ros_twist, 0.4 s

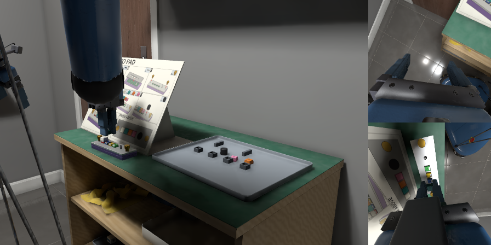R 480 29 65, 0 0 -100, -92 40 0, 17. L 444 350 148, 44 16 -88, -12 -96 -24, 94. Camera -311 -495 329, 91 32 -25, 33 -94 0

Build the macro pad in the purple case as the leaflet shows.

right_twist: {linear: {x: 0.002, y: 0.001, z: -0.011}, angular: {x: 0.03, y: 0.05, z: 0.00}}
right_gripper: {position: 0.000}
left_twist: {linear: {x: 0.001, y: 0.000, z: 0.000}, angular: {x: 0.00, y: 0.00, z: 0.00}}
left_gripper: {position: 0.094}
